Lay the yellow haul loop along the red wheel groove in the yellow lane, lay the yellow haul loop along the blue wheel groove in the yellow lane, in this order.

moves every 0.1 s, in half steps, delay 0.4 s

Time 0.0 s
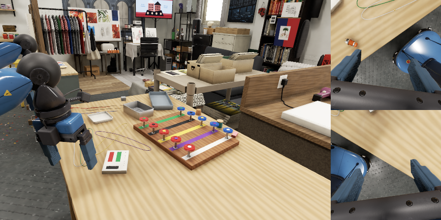C523 R448583356514599509596489476094e373551316 L384583447515599496477500403094e312549405

hold
B502501496
B506503486
B511507472
B516510458
B522512447
B526514439
B528515432
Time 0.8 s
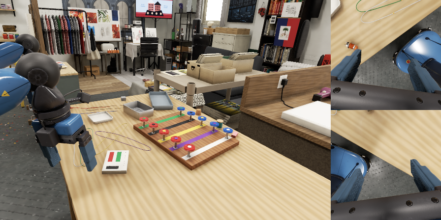C523 R449583352514599508595489472094e372551316 L389583446515599496473500404094e316549408

B529516428
R500500498 B529516428
B528515430
B526514436
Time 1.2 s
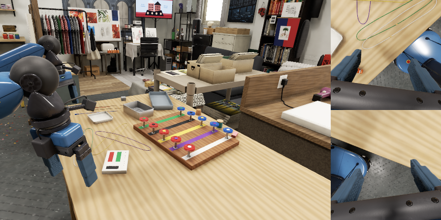C523 R454583340515599505588489455094e371551318 L412583444514599493455500410094e333549419

B522513444
B518510455
B513507467
B508505480
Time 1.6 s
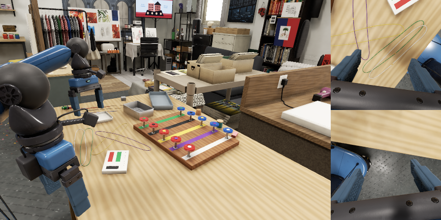C523 R456583324516599502577489437094e371551320 L437583434512599490438500422094e355549427

hold
hold
hold
hold
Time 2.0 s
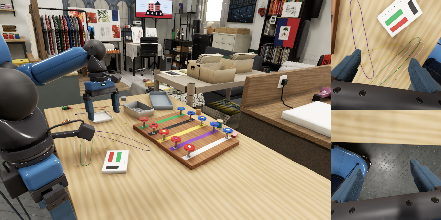C523 R456584316516599500570489429094e371551321 L449584427511599489430500429094e366549429

hold
hold
R498502516498482500460 L500502504500516496460
R494504534496462500460 L496504508500532494460
